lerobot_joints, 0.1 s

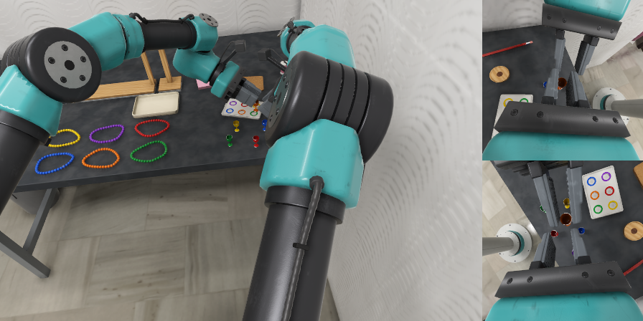R joints -12 62 54 23 63 90, 786 -12 926, -2 65 -76, 100 3 0, 30. L joints -5 63 52 44 67 77, 795 33 938, 3 -87 -50, -100 -3 -1, 17. Camera 168 -217 1431, 61 29 -74, 37 -93 -6
{"right_j1.pos": -11.7, "right_j2.pos": 62.2, "right_j3.pos": 53.8, "right_j4.pos": 22.7, "right_j5.pos": 62.5, "right_j6.pos": 89.8, "right_grip.pos": 32, "left_j1.pos": -5.3, "left_j2.pos": 62.7, "left_j3.pos": 51.8, "left_j4.pos": 44.2, "left_j5.pos": 66.7, "left_j6.pos": 77.5, "left_grip.pos": 18}

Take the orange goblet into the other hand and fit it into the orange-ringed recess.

{"right_j1.pos": -10.9, "right_j2.pos": 55.9, "right_j3.pos": 63.7, "right_j4.pos": 23.4, "right_j5.pos": 59.6, "right_j6.pos": 87.5, "right_grip.pos": 32, "left_j1.pos": -5.1, "left_j2.pos": 62.3, "left_j3.pos": 52.4, "left_j4.pos": 44.6, "left_j5.pos": 65.3, "left_j6.pos": 77.8, "left_grip.pos": 17}
